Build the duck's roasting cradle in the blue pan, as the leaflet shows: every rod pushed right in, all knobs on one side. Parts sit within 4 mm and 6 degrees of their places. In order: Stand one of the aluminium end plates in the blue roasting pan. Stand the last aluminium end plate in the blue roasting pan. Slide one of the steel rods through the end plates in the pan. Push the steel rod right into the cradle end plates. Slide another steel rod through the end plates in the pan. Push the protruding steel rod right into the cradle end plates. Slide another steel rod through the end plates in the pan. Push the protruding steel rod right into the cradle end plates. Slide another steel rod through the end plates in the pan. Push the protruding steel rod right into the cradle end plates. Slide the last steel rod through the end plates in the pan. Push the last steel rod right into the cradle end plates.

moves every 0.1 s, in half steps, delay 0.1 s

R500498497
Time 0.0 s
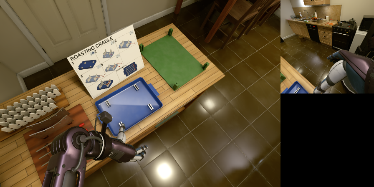C565 R504622269532577555572518433080t513490603i518589604m503590605r489590602l476588586e477578194

hold
Ri501500500r500491501l500498501
Rm501500500r500464495l502480506
Ri502500500m502500500r502446473l505455497
Rr502455456l506448474
Rl504465460
hold
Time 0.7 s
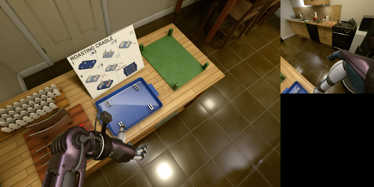C565 R504622269532577555572518433080t513490603i520589604m505590605r491534570l481537575e477578194

Rl500499486
Rr500500498l501500498
R500496497r500500498l500500498
R500486497e500486500
R500472497r500500498e500472500
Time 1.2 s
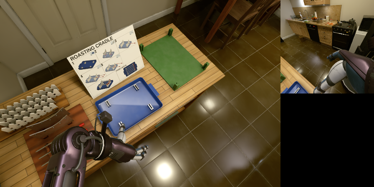C565 R504622269532577555572518433080t513489603i520589604m505590605r491533559l482532552e477578194

R500456497e500458500
R500446497e501454501
R500440497r500500499e503452500
R500446497e501454501
R500452497e501454501
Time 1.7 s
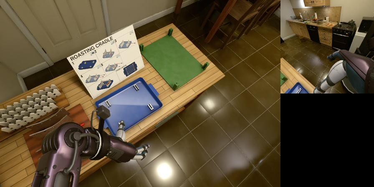C565 R504611269532577555572518433080t513489603i520589604m505590605r491533556l482532550e477567194

R500454497r500501499e501454501
R500454497e501454501
R500452497e499454501
R500452497e499452501
R500452497e499452501
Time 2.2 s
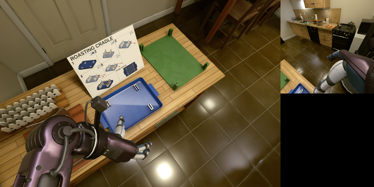C565 R504599269532577555572518433080t513489603i520589604m505590605r491534555l482532550e477555194

R500452497e501452501
R500452497e501452501
R500452497e501452501
R500456497e499454501
R500466497e497456503
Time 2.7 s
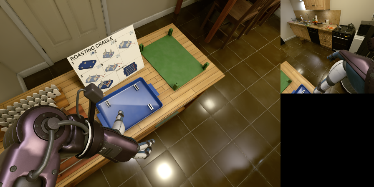C565 R504588269532577555572518433080t513489603i520589604m505590605r491534555l482532550e477544194

R500482497
hold
hold
R500496497
hold
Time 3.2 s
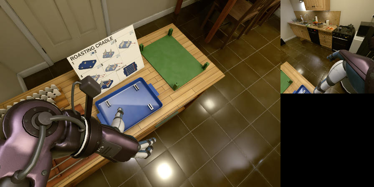C565 R504585270532577555572518433080t513489603i520589604m505590605r491534555l482532550e477541195

hold
B502499501
B510495506
B523488514
R493502504 B537481522
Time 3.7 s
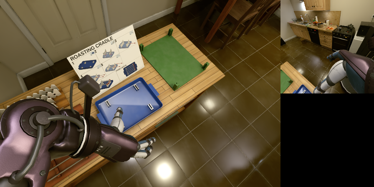C565 R502584271531577556573519434080t513489603i520589604m505590605r491534555l482532550e473541198

B546477527
B551475530
B550475530
B543478526
B531484519
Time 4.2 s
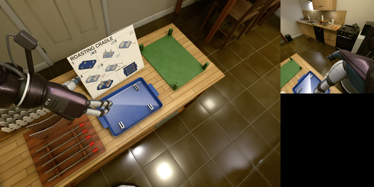C565 R474586292526577558578518441080t513489603i520589604m505590605r491534555l482532550e455541214

B516492510
hold
hold
hold
hold
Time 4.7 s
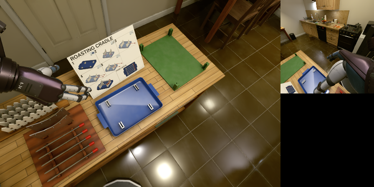C565 R464584297524577559580519443080t513489603i520589604m505590605r491534555l482532550e447540220

hold
hold
hold
hold
hold
